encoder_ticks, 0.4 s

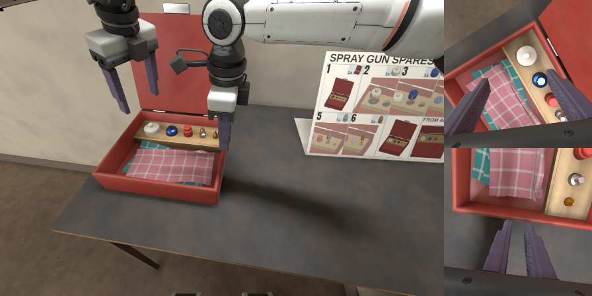R joints 108 12 -99 84 108 -86 -10, 463 -8 122, 1 0 -100, 99 -16 1, 20. L joints 114 28 -103 75 -80 97 -77, 561 217 185, 10 16 -98, 86 -52 0, 89. Torso joints 277. Head 0 48. Camera 149 0 445, 67 0 -74, 0 -100 0
3277,2182,916,3007,3274,1069,1930,20,3341,2371,875,2897,1134,3147,1167,89,277,2047,2593

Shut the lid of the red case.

3309,2371,914,3142,3278,1039,1878,20,3387,2311,878,2861,1088,3146,1007,94,278,2046,2593
